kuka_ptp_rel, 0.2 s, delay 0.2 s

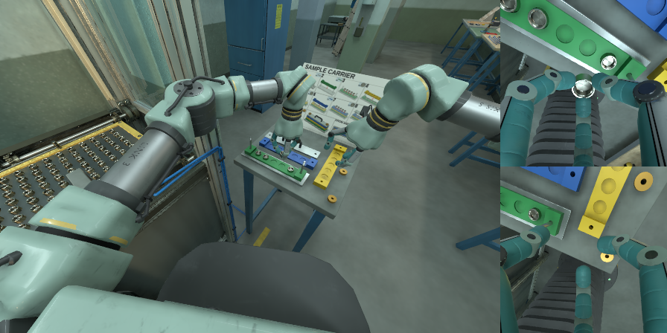R joints 97 49 -88 105 -117 97 -25, 531 -222 159, 20 18 -96, -60 -76 -27, 48, tips 0 -47 147, 21 12 147, -21 12 147. L joints 97 -2 -98 57 -113 106 -32, 575 -50 113, -1 0 -100, 54 -84 -1, 20, tips 0 18 146, 17 -9 146, -15 -9 146. Torso joints 397. Base. Head 8 47. Camera 106 8 531, 67 10 -74, 14 -99 0

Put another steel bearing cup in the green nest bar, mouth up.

R: PTP_REL {A1 -0.02, A2 0.06, A3 0.01, A4 -0.01, A5 0.02, A6 -0.03, A7 -0.05}
R: GRIP(48.1)
L: PTP_REL {A1 -0.48, A2 -0.09, A3 -0.19, A4 -0.36, A5 -0.03, A6 -0.50, A7 -0.02}
L: GRIP(5.7)
L: SET_index({index_x -1.1, index_y -0.5, index_z -0.6})
